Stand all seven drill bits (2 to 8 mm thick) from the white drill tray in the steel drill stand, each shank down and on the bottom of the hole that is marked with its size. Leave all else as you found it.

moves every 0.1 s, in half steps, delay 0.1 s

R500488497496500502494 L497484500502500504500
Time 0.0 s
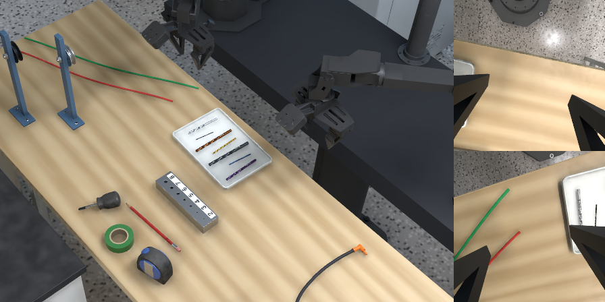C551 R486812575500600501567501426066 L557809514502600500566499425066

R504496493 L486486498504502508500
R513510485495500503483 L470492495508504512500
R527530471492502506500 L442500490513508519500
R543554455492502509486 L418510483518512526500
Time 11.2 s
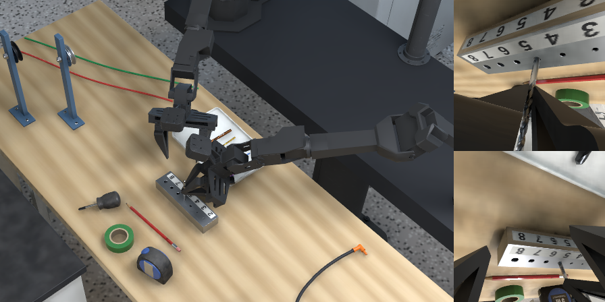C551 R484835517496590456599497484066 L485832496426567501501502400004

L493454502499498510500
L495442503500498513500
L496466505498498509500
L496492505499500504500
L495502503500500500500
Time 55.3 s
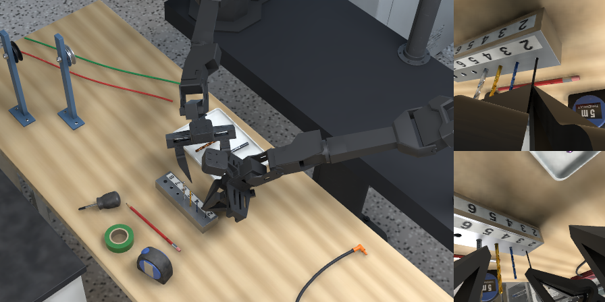C551 R499833501514582444598497520065 L496831484432573496504498400001

L486486498
L486482498
L488484498499500504500
L488486498
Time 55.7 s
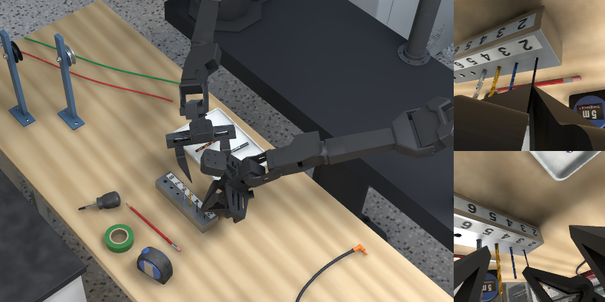C551 R499833501514582444598497520065 L495832484431573496503498400001

L488486498
hold
hold
L490476497
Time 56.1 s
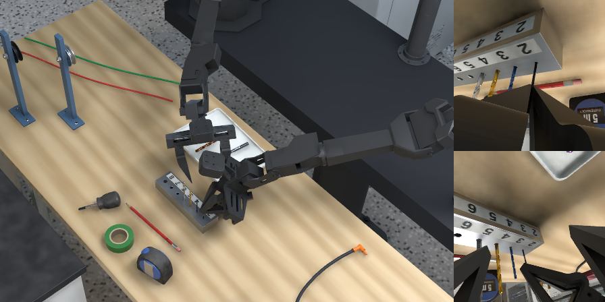C551 R499833501514582444598497520065 L495833484432573496503498400001

hold
hold
L491474498503496505500
L491474498505492504500
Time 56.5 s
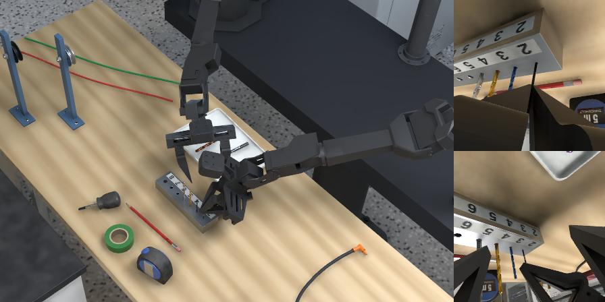C551 R499833501514582444598497520065 L495833484432573496504498400001

L491474498505490504500
L493476499505490504500
L496484502
L499490502500498503500
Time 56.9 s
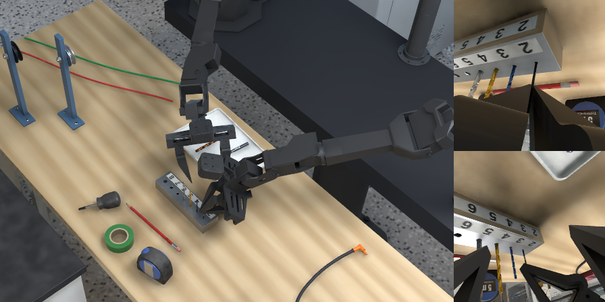C551 R499833501514582444598497520065 L495833483433574495509501400001

L496494502
L494498500500500500500
L493506502500500497500
L493508502
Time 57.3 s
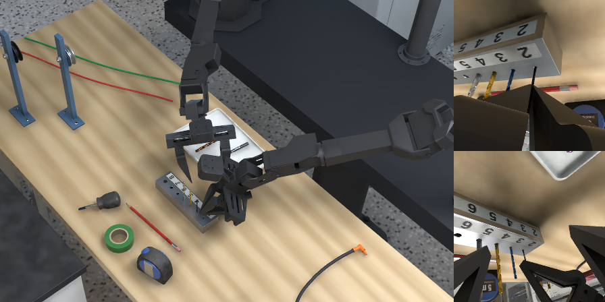C551 R499833501514582444598497520065 L495835483433574494510501400001

L493502502
hold
hold
L493466499499500507500
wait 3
L493466499499500507512
hold
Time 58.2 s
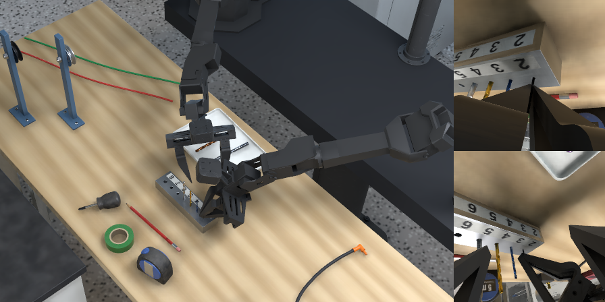C551 R499833501514582444598497520065 L495837483435576494510501400001

hold
hold
R497470497494500498493 L502460501500500506500
R495452509496502492500 L520440504501502508500
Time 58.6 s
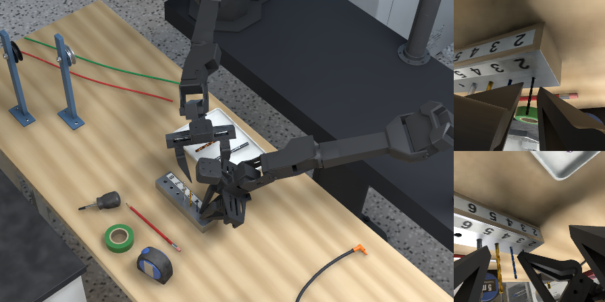C551 R499833501515582444598496520065 L495837483435576494510501400013

R491440523500504484478 L546420502501500511500
R485436540505506473500 L570398491501496511500
R479426550509508465464 L580394492505490507503
R478430557510508461500 L571408516507480498500
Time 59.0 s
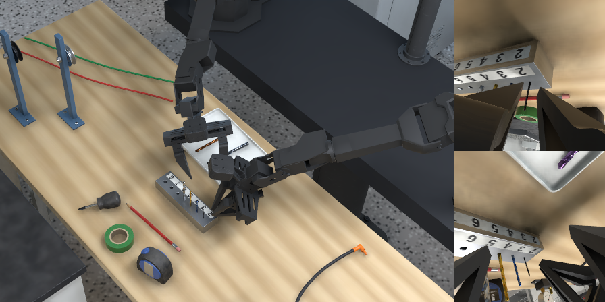C551 R498832507524583449597483517038 L505831484435576495511502401016

R479438556510508464486 L555434547509474489500
R485440545507506470500 L545470580510470479500
R495442530503504479500 L538492603509472474504
L533486607508470475500
